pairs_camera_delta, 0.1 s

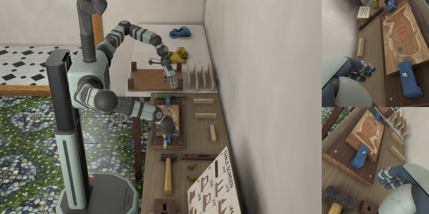R 36 163 1740, -1 84 54, 32 -51 80, 81, tips 13 -10 103, 18 89 104, 3 90 105, -10 90 102. L 47 -134 2191, 1 84 54, -47 -47 74, 81, tips 12 10 103, 18 -89 104, 4 -90 106, -11 -90 103. Base. Camera 1217, 0 -84 -54

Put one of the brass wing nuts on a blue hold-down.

R: position x=+0 y=+0 z=+0 rotation rx=+0.1 ry=+0.0 rz=+0.0 thumb thumb_x=+0 thumb_y=+0 thumb_z=+0 index index_x=+0 index_y=+1 index_z=+0 middle middle_x=+0 middle_y=-1 middle_z=+0 | L: position x=+0 y=+0 z=-1 rotation rx=+0.1 ry=+0.0 rz=+0.0 thumb thumb_x=+0 thumb_y=+0 thumb_z=+0 index index_x=+0 index_y=+0 index_z=+0 middle middle_x=+0 middle_y=+0 middle_z=+0 ring ring_x=+0 ring_y=+1 ring_z=+0 | base forward=+0 left=-52 turn_left=-0.1
